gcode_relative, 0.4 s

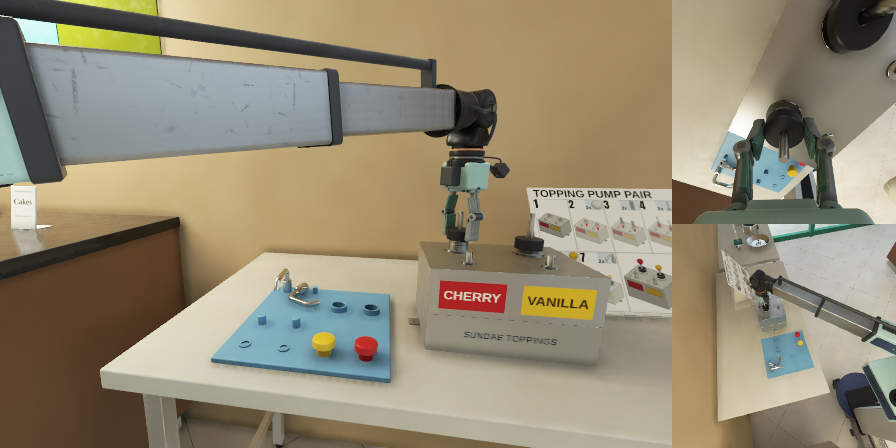R 653 680 970, 0 0 -100, 55 -84 0, 48. Base. Camera 507 38 1100, -16 97 -19, 99 16 1

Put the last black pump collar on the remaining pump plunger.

G91 G1 X-0.6 Y-0.3 Z-2.7 A-0.1 B0.0 C-34.5 S42.8
